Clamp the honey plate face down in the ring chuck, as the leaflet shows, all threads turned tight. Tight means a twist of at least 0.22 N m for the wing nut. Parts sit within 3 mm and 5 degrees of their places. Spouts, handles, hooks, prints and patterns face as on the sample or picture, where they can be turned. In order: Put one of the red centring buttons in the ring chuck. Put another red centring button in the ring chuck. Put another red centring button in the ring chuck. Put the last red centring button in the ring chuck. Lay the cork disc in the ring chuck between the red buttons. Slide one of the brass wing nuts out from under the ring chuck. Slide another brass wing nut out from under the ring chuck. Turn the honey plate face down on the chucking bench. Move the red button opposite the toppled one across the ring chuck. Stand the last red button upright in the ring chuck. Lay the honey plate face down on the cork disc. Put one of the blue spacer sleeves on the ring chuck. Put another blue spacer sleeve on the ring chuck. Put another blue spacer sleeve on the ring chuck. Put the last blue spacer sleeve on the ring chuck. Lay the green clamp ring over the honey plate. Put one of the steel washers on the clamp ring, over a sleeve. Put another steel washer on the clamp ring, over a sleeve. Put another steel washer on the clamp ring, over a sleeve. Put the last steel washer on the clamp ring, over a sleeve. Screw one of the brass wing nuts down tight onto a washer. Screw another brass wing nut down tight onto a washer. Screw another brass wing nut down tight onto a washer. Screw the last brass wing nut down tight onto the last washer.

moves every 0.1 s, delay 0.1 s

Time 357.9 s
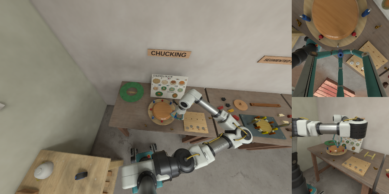C558 R565710330501600500600499509015t500486698i513507698m489507698e636654279 E490558

hold
hold
R499498499500500501500
R499499499
hold
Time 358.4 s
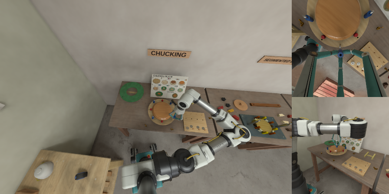C558 R564710329501600500600499510015t500486698i513507698m489507698e636654282 E490558

hold
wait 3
R498500499
R498502500
R497504500
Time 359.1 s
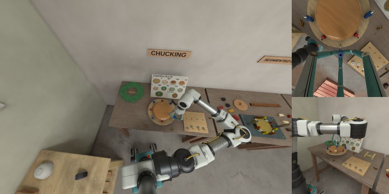C558 R564710329500600500600500510015t500486698i513507698m489507698e636654281 E490558

R497505501500499499500i481489492m517490494
R497506501
R497506501
R497506501e501497499
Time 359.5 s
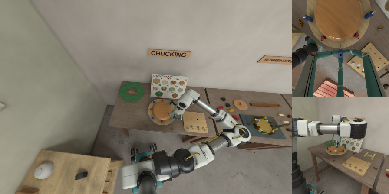C558 R563712330501600500599499510015t500486698i513507698m489506699e635654282 E490558

R497506501
R497506501
R497506501
R497506501
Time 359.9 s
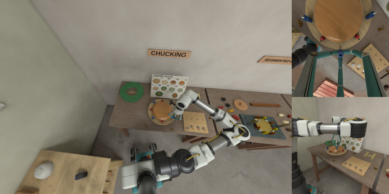C558 R562714330501600500599499511015t500486698i513507698m489506699e635654283 E490558

R498506500
R498506499
R499507499
R499507499
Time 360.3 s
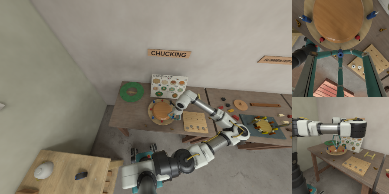C558 R562716331501600500599499511015t500486698i513507698m489506699e635654283 E490558

R499506499
hold
hold
hold
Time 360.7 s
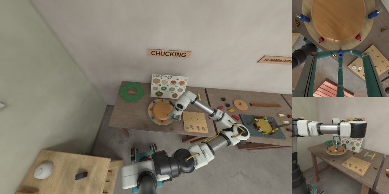C558 R562719331501600500599499511015t500486698i513507698m489506699e635655283 E490558

hold
R499508499
R499518499t500513496m518490492
R499527499
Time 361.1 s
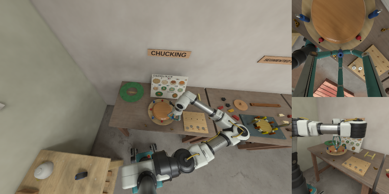C558 R562720331501600500599499511015t500486698i513507698m489506699e635655283 E490558

R499531498
R499528499
R499522498t500510497i486491494m513492494
R499513499t500503499i495497498m504497498
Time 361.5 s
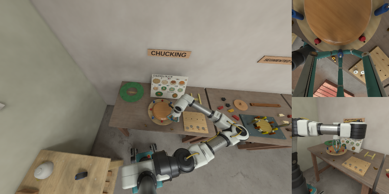C558 R562729331501600500599499511015t500486699i513507698m489506699e635656283 E490558

Rt500499500i500501500m499500500
Rt500499500i501501500m499501500
Rt500498500i502501500m499501500
Rt500498500i502501500m498501500
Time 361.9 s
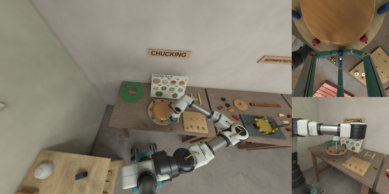C558 R562732331501600500599499511019t500484699i514509699m487507699e635657282 E490558

Rt500495500i505502500m494504500
Rt500495500
hold
Rt500498501i501501501m498501501
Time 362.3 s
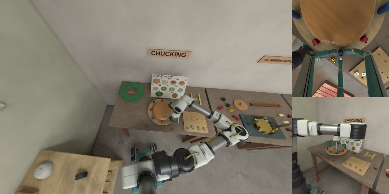C558 R562732331501600500599499511030t500479699i519511699m482511699e635657282 E490558

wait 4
R499491499
R499483499
R499473499
R499466499t500498500i502501500m498501500
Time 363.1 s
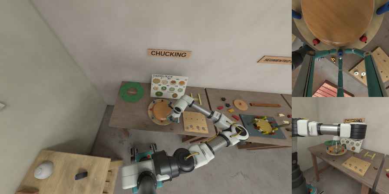C558 R562730331501600500599499511032t500477700i519511700m480511700e635657282 E490558

R499462499t500492500i507504500m493504500
R499460499t500487500i512507500m489506500
R498465499t500484500i514508500m486508500
R498471499t500483500i515509500m485509500
